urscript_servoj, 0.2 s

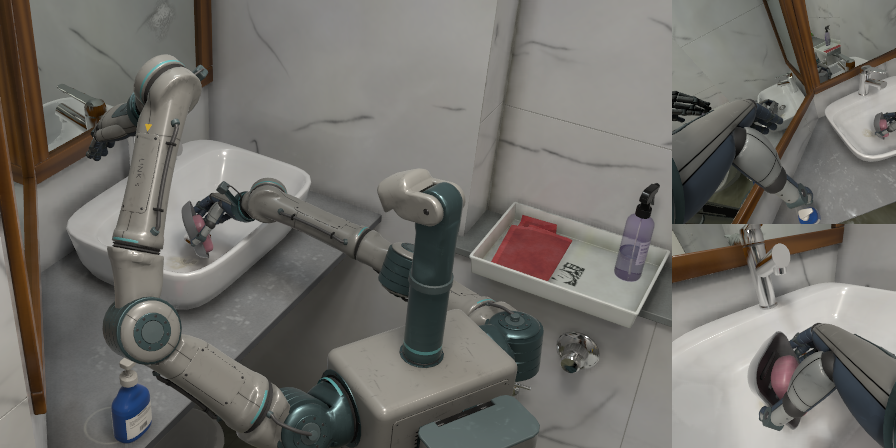R joints 84 0 111 33 -105 -47 81, 809 73 115, 23 68 -69, 95 -32 -1, 81, tips 13 -3 122, 21 96 121, 4 88 123, -13 91 120, -28 89 104. L joints 154 49 86 73 -33 -143 115, 457 303 525, 21 -20 -96, -82 -57 -6, 93, tips 15 10 122, 21 -103 119, 4 -105 123, -13 -106 119, -28 -102 98. Torso joints 786. Camera -868 728 1292, 72 -44 -54, -49 -87 5
servoj([1.4694, 0.0032, 1.9354, 0.5747, -1.8387, -0.8194, 1.4100]) # right
rq_move(35) # right
set_thumb([0.013, -0.003, 0.122]) # right
set_index([0.021, 0.096, 0.121]) # right
set_middle([0.004, 0.088, 0.123]) # right
set_ring([-0.013, 0.091, 0.120]) # right
set_little([-0.028, 0.089, 0.104]) # right
servoj([2.6889, 0.8522, 1.5076, 1.2810, -0.5815, -2.5032, 2.0004]) # left
rq_move(0) # left
set_thumb([0.015, 0.010, 0.122]) # left
set_index([0.021, -0.103, 0.119]) # left
set_middle([0.004, -0.105, 0.123]) # left
set_ring([-0.013, -0.106, 0.119]) # left
set_little([-0.028, -0.102, 0.098]) # left
set_torso([0.786])

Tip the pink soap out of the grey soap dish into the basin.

servoj([1.4336, 0.0069, 1.9642, 0.5664, -1.9659, -0.7310, 1.5234]) # right
rq_move(75) # right
set_thumb([0.015, 0.034, 0.121]) # right
set_index([0.021, 0.080, 0.123]) # right
set_middle([0.004, 0.078, 0.122]) # right
set_ring([-0.013, 0.084, 0.120]) # right
servoj([2.6906, 0.8537, 1.5070, 1.2824, -0.5799, -2.5046, 2.0013]) # left
